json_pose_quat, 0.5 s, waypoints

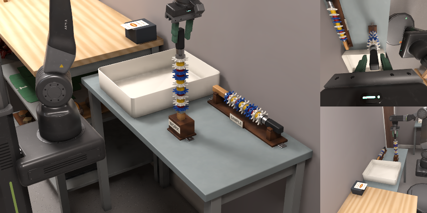R 456 -162 370, -1 19 -98, -100 -3 1, 40. Base. Camera -380 -1478 979, 43 76 -49, 86 -51 -4
{"arm": {"position": [0.456, -0.162, 0.370], "rotation": [0.064, -0.713, 0.695, 0.069], "gripper": 0.040}, "base": [0.000, 0.000, 0.000]}

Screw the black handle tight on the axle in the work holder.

{"arm": {"position": [0.455, -0.157, 0.371], "rotation": [0.005, -0.715, 0.699, 0.009]}}
